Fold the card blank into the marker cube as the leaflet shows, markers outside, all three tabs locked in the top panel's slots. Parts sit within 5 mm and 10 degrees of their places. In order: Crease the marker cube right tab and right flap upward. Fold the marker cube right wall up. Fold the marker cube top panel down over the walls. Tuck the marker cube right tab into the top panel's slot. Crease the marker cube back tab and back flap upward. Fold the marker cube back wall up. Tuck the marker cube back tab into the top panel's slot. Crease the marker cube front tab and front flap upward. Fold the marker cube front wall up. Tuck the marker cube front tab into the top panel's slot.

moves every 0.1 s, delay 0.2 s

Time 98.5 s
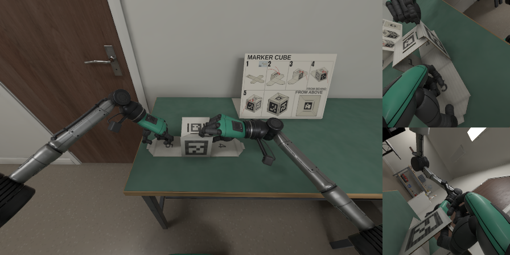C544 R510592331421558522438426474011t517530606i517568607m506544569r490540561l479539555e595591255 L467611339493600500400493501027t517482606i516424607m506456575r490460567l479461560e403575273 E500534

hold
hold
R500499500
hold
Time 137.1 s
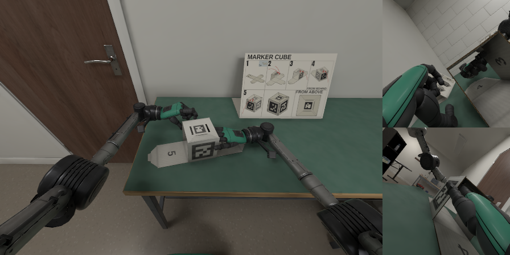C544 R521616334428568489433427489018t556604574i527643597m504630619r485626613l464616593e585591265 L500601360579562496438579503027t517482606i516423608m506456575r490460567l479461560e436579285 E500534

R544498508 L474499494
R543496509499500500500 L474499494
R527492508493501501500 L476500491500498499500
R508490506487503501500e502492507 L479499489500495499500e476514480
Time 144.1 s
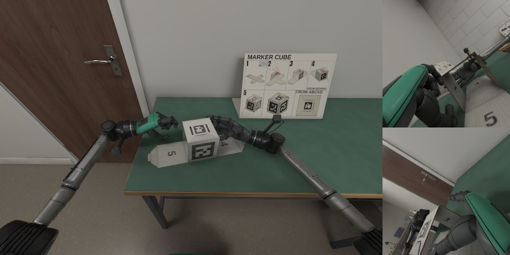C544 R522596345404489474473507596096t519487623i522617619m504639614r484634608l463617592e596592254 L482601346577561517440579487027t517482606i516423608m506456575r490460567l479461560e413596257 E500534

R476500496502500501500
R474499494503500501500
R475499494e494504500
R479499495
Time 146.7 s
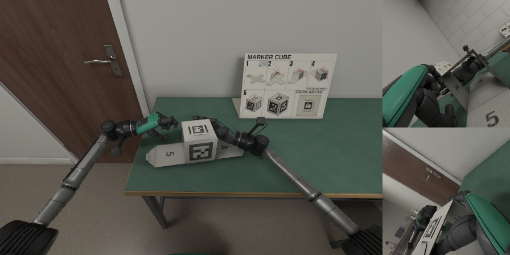C544 R507594342404490474473503596096t519488623i522613621m504639614r484634608l463617592e592594254 L482601346577561517440579487027t517482606i516423608m506456575r490460567l479461560e413596257 E500534

hold
hold
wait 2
R501503499
R501505498
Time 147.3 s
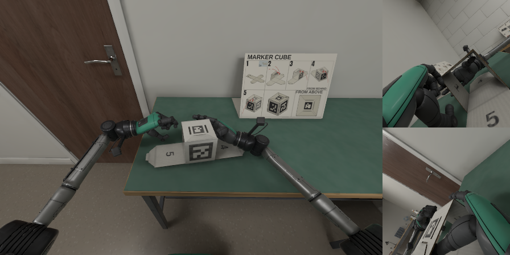C544 R507594342404490474473503596096t519487623i523620617m504639614r484634608l463617592e592594254 L482601346577561517440579487027t517482606i516423608m506456575r490460567l479461560e413596257 E500534

R501506496
R501505495
R501502494
R501499494
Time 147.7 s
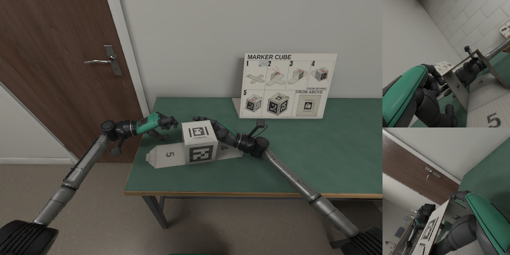C544 R507595341404490474473503596096t520487623i523620617m504639614r484634608l463617592e592595253 L482601346577561517440579487027t517482606i516423608m506456575r490460567l479461560e413596257 E500534

R501496495
R501495496
R501495496
R500496497
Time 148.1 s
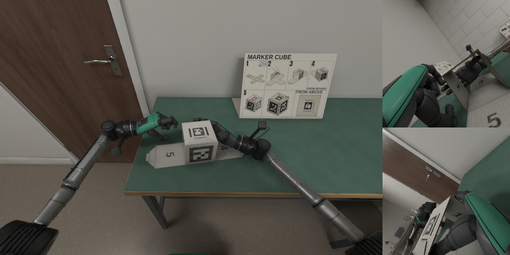C544 R508596339404490474473503596096t520487623i523620617m504639614r484634608l463617592e593595251 L482601346577561517440579487027t517482606i516423608m506456575r490460567l479461560e413596257 E500534

R500497498
R500497499
hold
hold
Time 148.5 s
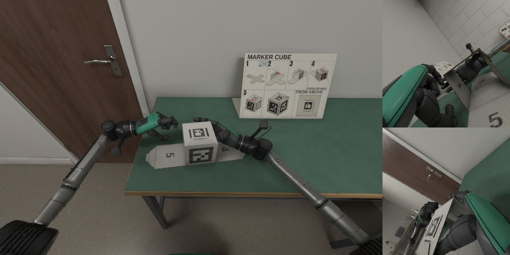C544 R508594338404490474473503596096t520487623i523620617m504639614r484634608l463617592e594595250 L482601346577561517440579487027t517482606i516423608m506456575r490460567l479461560e413596257 E500534

hold
Rt500502501i498492505
Ri498482507
Ri498482507
Ri499487504
Ri500490502
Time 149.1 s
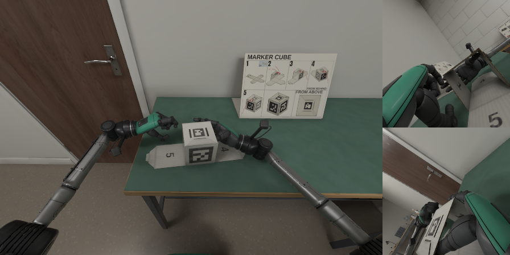C544 R508593338404490474473503596096t519488623i522612621m504639614r484634608l463617592e594595250 L482601346577561517440579487027t517482606i516423608m506456575r490460567l479461560e413596257 E500534

hold
Rt500502501i500494500
hold
hold
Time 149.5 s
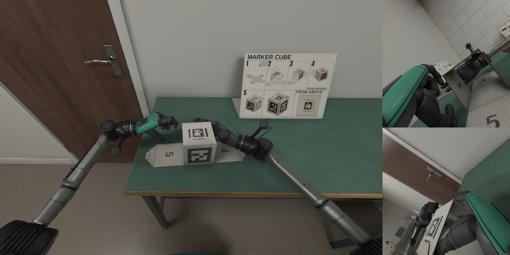C544 R508594338404490474473503596096t519489623i521596626m504639614r484634608l463617592e594595250 L482601346577561517440579487027t517482606i516423608m506456575r490460567l479461560e413596257 E500534

Rt501507502i500494500
Rt501510502i500493500
Rt501507501i500491500
Rt500504500i500497500
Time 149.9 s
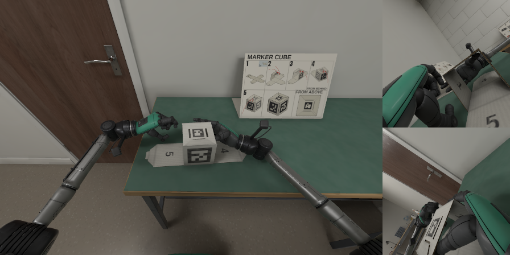C544 R508594338404490474473503596096t519489624i521594625m504639614r484634608l463617592e594595250 L482601346577561517440579487027t517482606i516423608m506456575r490460567l479461560e413596257 E500534

Rt500497500i500503500
Rt500496500i500505500
hold
Ri500502500
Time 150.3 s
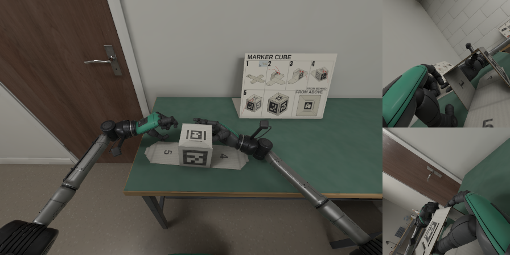C544 R508594338404490474473503596096t520496625i521588625m504639614r484634608l463617592e594595250 L482601346577561517440579487027t517482606i516423608m506456575r490460567l479461560e413596257 E500534

hold
Rt500499500
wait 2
Rt500495498i500502501
Ri501518496
Rt500496499i501518495
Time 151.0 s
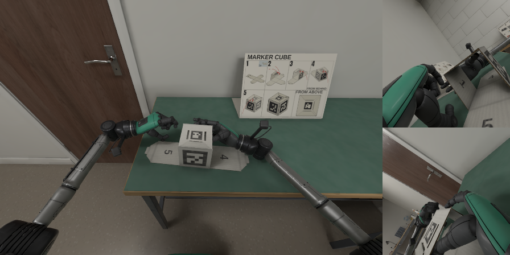C544 R508594338404489474473503596096t520492624i521592625m504639614r484634608l463617592e594595250 L482601346577561517440579487027t517482606i516423608m506456575r490460567l479461560e413596257 E500534

Ri501518494
Ri501513495
hold
Ri501507497
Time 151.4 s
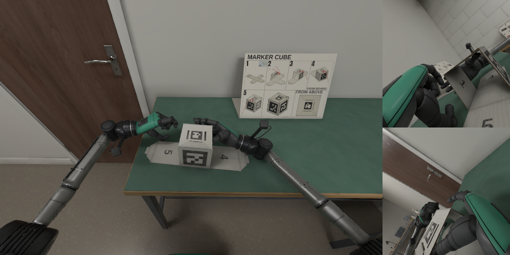C544 R508594338404490474473503596096t520487623i522613620m504639614r484634608l463617592e594595250 L482601346577561517440579487027t517482606i516423608m506456575r490460567l479461560e413596257 E500534

Ri501506497
hold
hold
R502501498500502500500 L500497501503503500500
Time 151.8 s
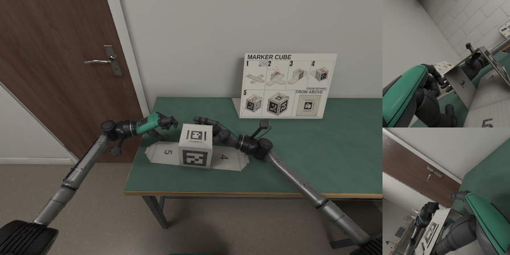C544 R508594338404490474473503596096t520487623i523623616m504639614r484634608l463617592e594595250 L482601346577561517440579487027t517482606i516423608m506456575r490460567l479461560e413596257 E500534

R504502497500504500500 L501495502505506501500
R506503496500506500500 L503492503508510501500
R507503495500508500500 L504491504510512501500
R506503494500509500500 L505490505511513501500
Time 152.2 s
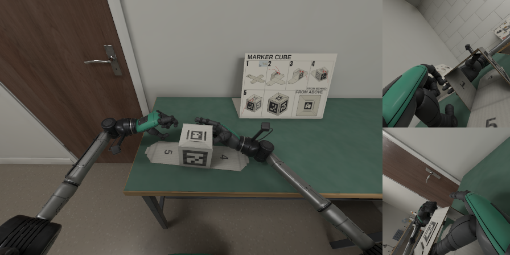C544 R509594337403490477477503597096t520487623i523624615m504639614r484634608l463617592e595595248 L482599347578561515439579495027t517482606i516423608m506456575r490460567l479461560e414595260 E500534

R505502494500509500500 L505490504511514502500
R505502495500508501500 L504489504511514502500
R504502495500508501500 L505489504511513501500
R503501495500508500500 L508490504511513501500
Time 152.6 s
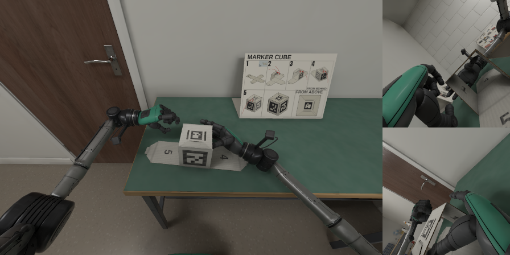C544 R512595335401490490490503599096t520487623i523624615m504639614r484634608l463617592e597596241 L484595348579560510439577520027t517482606i516423608m506456575r490460567l479461560e419590270 E500534

R503500496499507500500 L513491502511513502500
R502500497499505501500 L523494498508509502500
R499501498500504501500 L531499495503504501500
R490500499e497502501 L527504494e508504500
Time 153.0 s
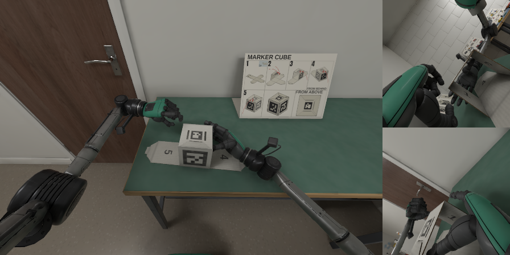C544 R513596334401489501501504600096t520487623i523624615m504639614r484634608l463617592e598597234 L489591349579561505444571543027t517482606i516423608m506456575r490460567l479461560e425583279 E500534

R482500501 L517507496500500500500
R479500501 L507508498
R481500501 L502507499
R487499501 L500505500
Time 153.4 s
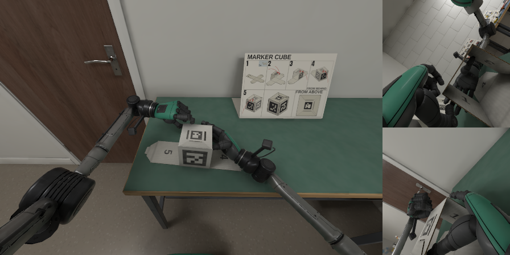C544 R509596334401489504504503600096t520487623i523624615m504639614r484634608l463617592e596598234 L498593348579561504444570545027t517482606i516423608m506456575r490460567l479461560e428583281 E500534

R494499500 L500504500
R497500497l502499500 Li500501500
R497499496l505499501 Li500502500
R498497496l506498502 Li500503500
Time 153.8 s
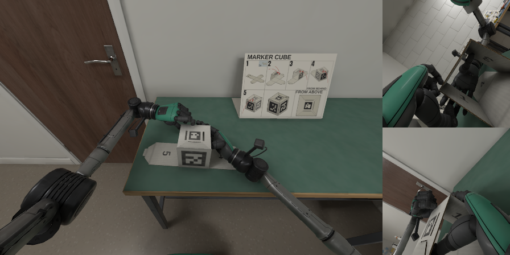C544 R504596335401489504504503600096t520487623i523624615m504639614r484634608l463618591e594599237 L499595348580561504444570545028t517482606i516422607m506456575r490460567l479461560e429584280 E500534

R498495497l505496504
R498495498l503495505 Li500504500
R499496499l500496504
Rl496500500
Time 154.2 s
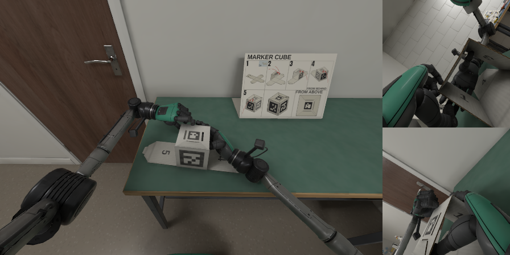C544 R504595334401489504504503600096t520487623i523624615m504639614r484634608l469616593e595599236 L499595348580560504445570545028t517482606i516422607m506456575r490460567l479461560e429584280 E500534

Rl493504496 Li501504500
Rl492505495 Li501505500
R500499500l494506493
R500500500l498503497
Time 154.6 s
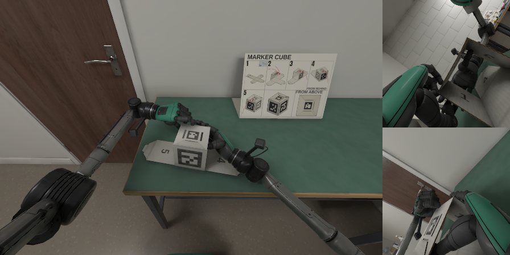C544 R504594334401489504503503600096t520487623i523624615m504639614r484634608l464616593e595598237 L499595348580560504445570545028t517482606i516422607m506456575r490460567l479461560e429584280 E500534

R500502500l504503497
R500504501l505504496 Li501505500
R500505501
R500505501 Li501506500
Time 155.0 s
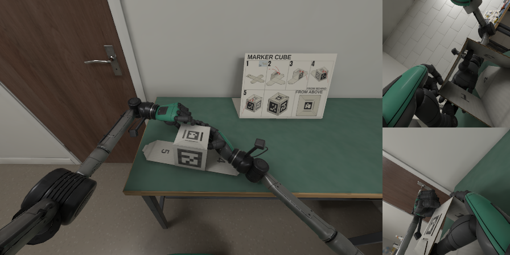C544 R504594334401489504503503600096t520487623i523624615m504639614r484634608l463621588e595598236 L499595348580560504445570545028t517482606i516422607m506456575r490460567l479461560e429584280 E500534

hold
R500501500
hold
hold
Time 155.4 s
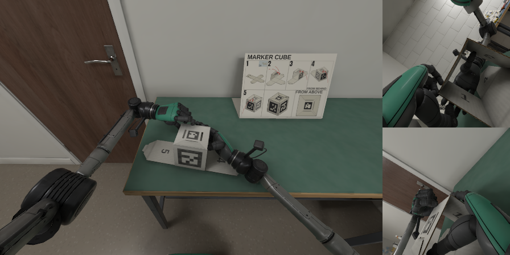C544 R504596334401489504503503600096t520487623i523624615m504639614r484634608l465623586e594599236 L499595348580560504445570545027t517482606i516423608m506456575r490460567l479461560e429584280 E500534

R499500501500502500500 L500503499
R498501501500503500500 L500503497
R497501500500504500500 L500504496
R497500499500504500500 L499504497
R497499498
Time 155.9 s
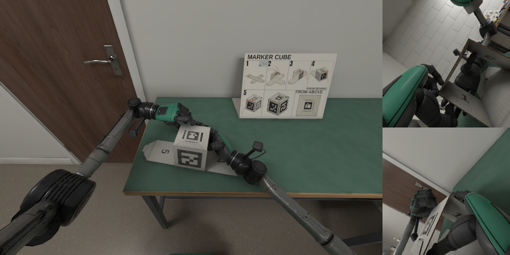C544 R503596334401489507506503600096t520487623i523624615m504639614r484634608l465623586e593600235 L499594347580560504445570545027t517482606i516424608m506456575r490460567l479461560e429584280 E500534

R497500498l501500499
R498500498 L500504500
hold
hold
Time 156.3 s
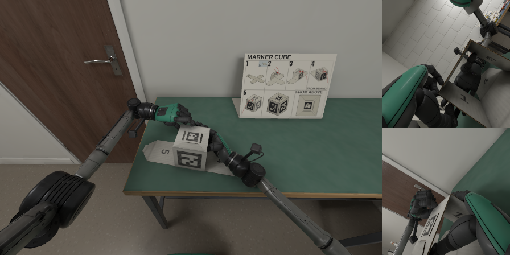C544 R502596334401489510510503599096t520487623i523624615m504639614r484634608l466623586e593600234 L499595346580560504445570545027t517482606i516424608m506456575r490460567l479461560e428585279 E500534

hold
R498498498
R498497497
R498496498
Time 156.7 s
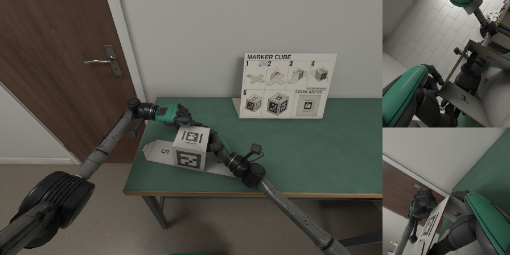C544 R502596333401489510509503600096t520487623i523624615m504639614r484634608l467622587e593600234 L499595346580560503445570545027t517482606i516424608m506456575r490460567l479461560e428585279 E500534

R498494499
R499493500
R499494500
hold
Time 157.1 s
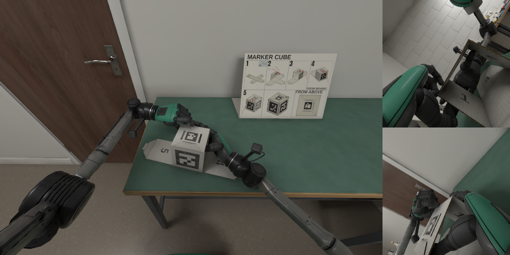C544 R502595333401489510509503600096t520487623i523624615m504639614r484634608l467622587e594600234 L499595346580560503445570545027t517482606i516424608m506456575r490460567l479461560e428585279 E500534

hold
hold
Rt501501500 L500501500
Rt502501500 L501498499i501504499
L502498497
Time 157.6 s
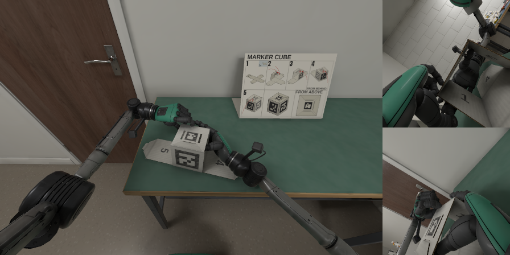C544 R502594333401489510509503600096t519487623i523624615m504639614r484634608l467622587e595599235 L499594346580560503445570544027t517482606i516424608m506456575r490460567l479461560e428585279 E500534

Rt501500500l500502497 L503499495
Rt504500500l501502497 L503500495
L502502495i500499500
Rt504500500 L501504496
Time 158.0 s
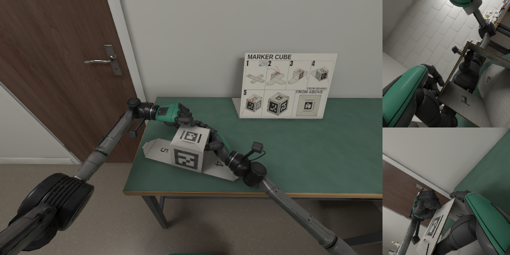C544 R502593332401489509509503600096t520487623i523624615m504639614r484634608l467622588e595599235 L500594345579561504444570544025t516482606i517427607m506456575r490460567l479461560e428586278 E500534

Rt504500499 L500506498i500499501
Rt504500499 L500506499i499499501
Rt504499499 Lt500501500m500501500
Rt504498500 Li500499501
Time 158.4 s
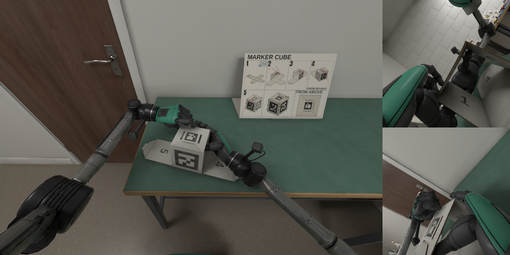C544 R502594332401489509509503600096t523484621i523624615m504639614r484634608l469621588e595599235 L500594344580561504444570545027t516482606i517425607m506456575r490460567l479461560e428587277 E500534

Rt504498500
Rt504495498i499492505 Lm500502500
Rt511492495i498485508
Rt512499498i498483508
Rt507506502
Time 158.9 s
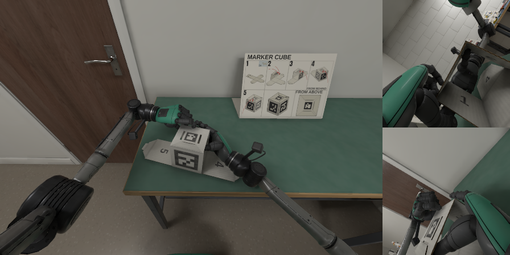C544 R502594333401489510509503600096t526482621i523622616m504639614r484634608l469621588e595599235 L500594344579561504444570545028t516483606i516424608m506456574r490460567l479461560e428587277 E500534

Rt502507502i500494502 Lm500502499
Rt501506502i500494501
Rt503505501
Ri500494501
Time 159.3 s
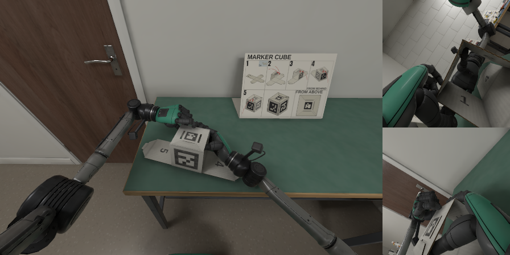C544 R502594332401489510509503600096t531483621i521606624m504639614r484634608l469621588e594599234 L500594344579561504444570545028t516483606i516423608m506456574r490460567l479461560e428587277 E500534

Lt501500500m501502500
Rt503505502
Rt503505502
Rt504505502
Rt505505501 Lt500499500
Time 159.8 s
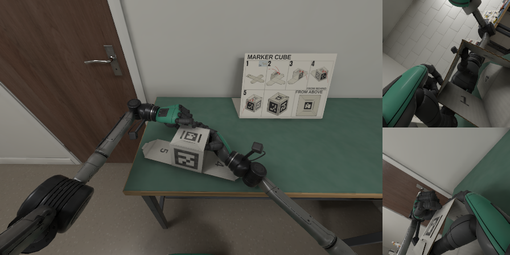C544 R502594332401489509509503600096t531485621i521598625m504639614r484634608l469622588e594599235 L500594344579561504444570545028t516483607i516423608m506456574r490460567l479461560e428587278 E500534

Rt514501498
Rt514505499 Lm500502499
Rt512508500
Rt505508502 Li500501500m499502499
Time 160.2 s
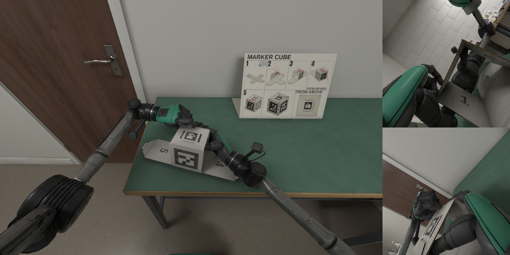C544 R502594332401489509509503600096t533485622i521598626m504639614r484634608l469622587e594599234 L500594344579561504444570545027t516482607i516423608m507457574r490460567l479461560e428586278 E500534

Rt502507502
Ri499499500
hold
Ri499498500 Lt500501500
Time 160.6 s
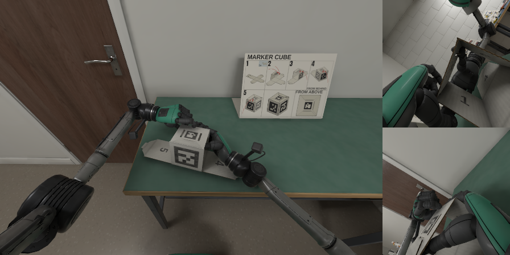C544 R502594332401489510509503600096t539487621i521598626m504639614r484634608l469622587e594599234 L500594344579561504444570545027t516482607i516423608m506457574r490460567l479461560e428586278 E500534

hold
Ri500500499 Li500502500m501501499
Ri500501499
Ri501503500
Ri501502500
Rt498508503i500499501
Rt483510504
Rt482510504 Lm500501500
Rt484508503i500498500
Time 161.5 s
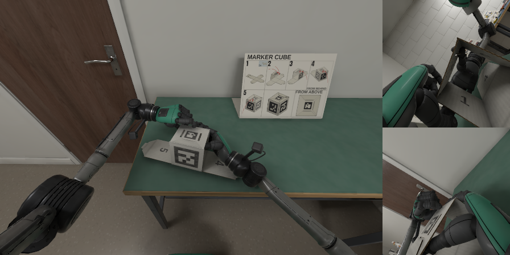C544 R502593332401488509509503600096t538487622i521598625m504639614r484634608l468622587e594599234 L500594344579561504444570545028t516483607i516423608m506457574r490460567l479461560e428586278 E500534

Rt488506501i500499500 Li500502499
Rt491503500
Rt494498499
Rt500498500
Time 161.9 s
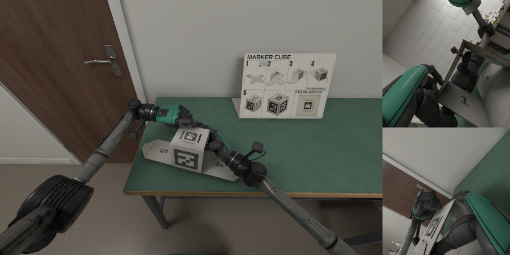C544 R502593332401488509509503600096t519492624i521595626m504639614r484634608l468622587e595599235 L500594344579561504444570545028t516483607i516424608m506457574r490460567l479461560e428587278 E500534

Rt505498500
Rt507499500 Li500501500
Rt505499500 Lm500501501
hold
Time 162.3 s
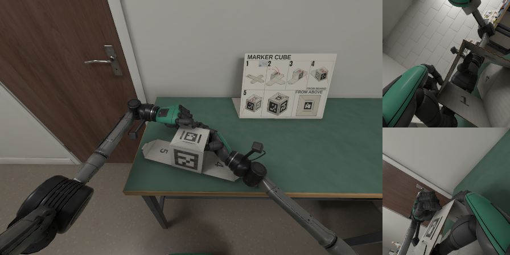C544 R502593333401489510509503600096t516491624i521596626m504639614r484634608l468622587e595599235 L500594344579561504444570545028t516483607i516424607m506457574r490460567l479461560e428587278 E500534

Rt497500500
Rt488504500
Rt484506499 Lm500502501
Rt495501500
Rt504498500 Li500501500
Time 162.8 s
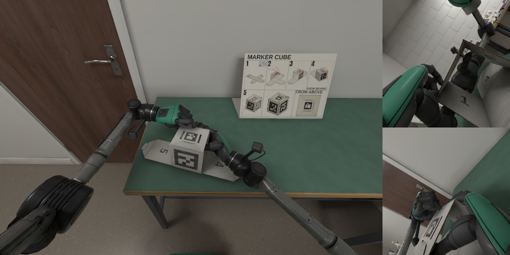C544 R502593333401489510509503600096t516491624i521596626m504639614r484634608l468623586e595599235 L500594344579561504444570545028t516483607i516424607m506456574r490460567l479461560e428587277 E500534

Rt507496500
Rt504498500
Rl500501498
hold
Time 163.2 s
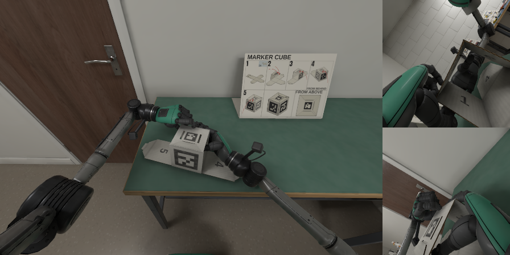C544 R502593332401489510509503600096t512491624i521596626m504639614r484634608l468623586e595599235 L500594344579561504444570545027t516483607i516424607m506457574r490460567l479461560e428587277 E500534

Rt516493498
hold
Rt512495498
R500500501t509497498
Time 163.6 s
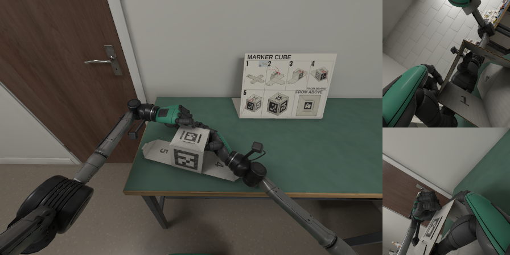C544 R502593333401489510509503600096t522487623i521596626m504639614r484634608l469622587e595599235 L500594344579561504444570545027t516483607i516424607m506457574r490460567l479461560e428587277 E500534

Rt507499499
hold
Rt506500499
Rt503500499 Lm501501500
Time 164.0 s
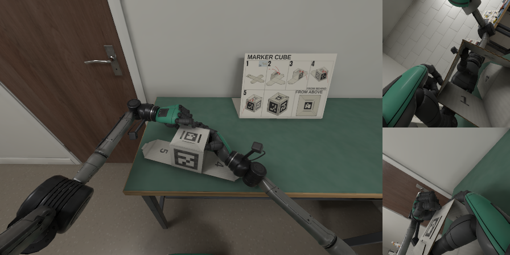C544 R502594333401489510509503600096t531483621i521596626m504639614r484634608l469622587e595599235 L500594344579561504444570545027t516483607i516424607m506457574r490460567l479461560e428587277 E500534

hold
hold
Rt506502501
Rt509503500
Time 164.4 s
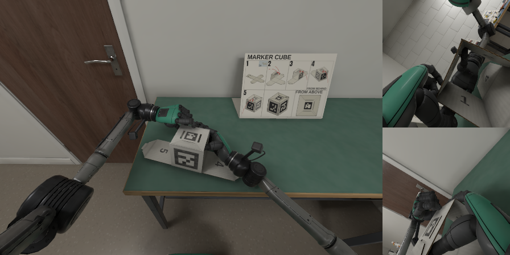C544 R502594333401489510509503600096t532483621i521596626m504639614r484634608l469622587e595599235 L500594344579561504444570545028t516483607i516424607m507457574r490460567l479461560e428587277 E500534

Rt512502499
Rt509502499 Li500501500m500502500
Rt505501500
Lm499501500
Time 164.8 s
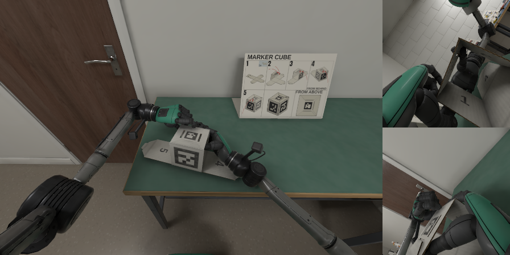C544 R502594332401489510509503600096t537484621i521596626m504639614r484634608l469622587e595599235 L500594344579561504444570545028t516483607i516423607m507456574r490460567l479461560e428587277 E500534

Lm499501500
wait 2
Rt486511504
Rt482509503
Rt482506502
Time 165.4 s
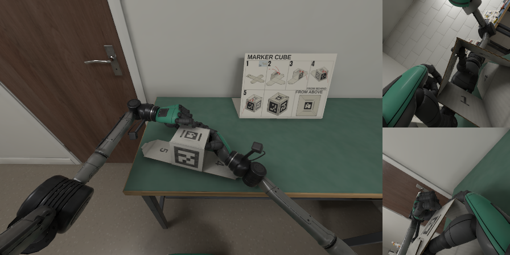C544 R502594333401489510509503600096t539485621i521596626m504639614r484634608l469622587e595599235 L500594344579561504444570545028t516483607i516423607m506457574r490460567l479461560e428587277 E500534

Rt492500500
Rt501501501
Rt504501501 Lm501501499
Rt504501501 Li500502501
